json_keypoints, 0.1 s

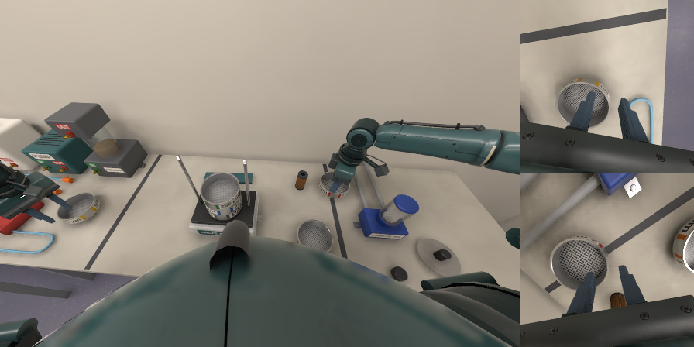R 424 -303 82, 1 0 -100, -84 55 -1, 36. L 417 554 89, -2 -1 -100, -83 55 1, 36. Base. Head -7 50. Camera 106 -9 554, 64 -8 -76, -12 -99 0
{"right": {"points": [423.1, -302.6, 202.0, 447.2, -317.9, 82.2, 400.8, -287.4, 81.9]}, "left": {"points": [419.2, 555.1, 208.7, 393.9, 569.8, 89.0, 440.6, 539.0, 88.5]}, "base": [0.0, 0.0, 0.000], "head": [-0.121, 0.871]}

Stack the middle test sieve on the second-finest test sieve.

{"right": {"points": [423.2, -302.7, 202.2, 447.3, -318.0, 82.3, 400.8, -287.5, 82.0]}, "left": {"points": [429.2, 590.1, 199.3, 404.4, 605.4, 79.6, 451.1, 574.6, 79.0]}, "base": [0.1, 0.0, 0.000], "head": [-0.122, 0.871]}
